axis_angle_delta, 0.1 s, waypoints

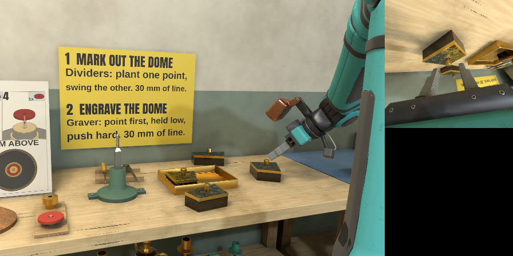R 571 -283 77, 63 35 -69, -48 88 0, 44. Camera -186 430 338, 86 -48 -19, -48 -88 5

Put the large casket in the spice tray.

position: 0.8 0.5 -1.0
